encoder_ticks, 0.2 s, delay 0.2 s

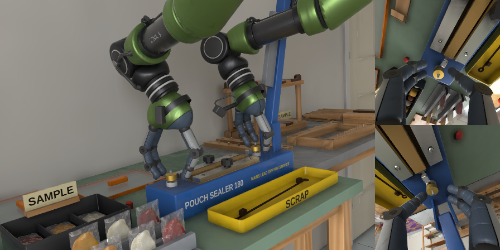R joints -17 14 63 6 -109 42, 467 -135 84, 8 -32 -95, 94 -28 18, 40, tips 0 -29 146, 12 28 146, -12 28 146. L joints -10 12 66 19 -109 33, 467 126 81, 7 2 -100, -93 -37 -7, 40, tips 0 29 145, 12 -28 146, -12 -28 146. Torso joints 830. Base. Camera -113 570 292, 75 -64 -17, -66 -75 -9
1850,2210,2761,2121,805,2521,40,0,-29,146,12,28,146,-12,28,146,1938,2184,2799,2264,813,2418,40,0,29,145,12,-28,146,-12,-28,146,830,0,0,2048

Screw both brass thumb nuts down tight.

1883,2227,2746,2053,794,2201,40,0,-29,146,12,29,146,-12,28,146,1893,2198,2788,2083,785,2119,40,0,29,145,12,-28,146,-12,-27,146,830,0,0,2048
